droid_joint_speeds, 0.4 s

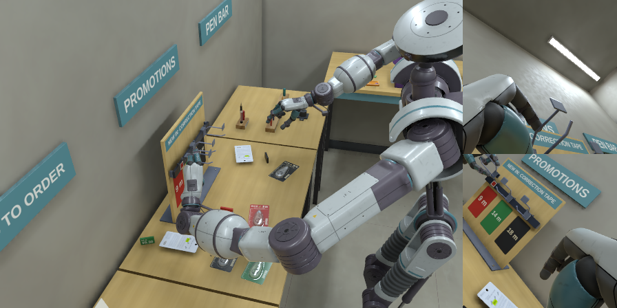R joints 79 90 -97 125 -32 -16 100, 584 -373 174, 56 11 -82, 71 45 54, 41, tips 21 15 153, 21 100 155, 9 55 93. L joints 74 45 -85 72 41 69 42, 779 137 286, 34 -94 -1, -2 1 -100, 24, tips 21 -26 153, 23 -86 155, 9 -56 80. Torso joints 545. Base. Camera 247 1332 1183, 26 -79 -56, -96 -29 -4

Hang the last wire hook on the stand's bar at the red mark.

[0.00, 0.00, 0.00, 0.00, 0.01, 0.00, -0.01, 0.65, 0.000, 0.000, 0.000, 0.000, 0.000, 0.000, 0.000, 0.000, 0.000, 0.02, -0.12, -0.01, -0.23, -0.02, 0.10, 0.08, 0.92, -0.002, 0.004, 0.000, 0.000, 0.000, 0.000, 0.000, 0.000, 0.000, -0.001, 0.000, 0.000, 0.000]
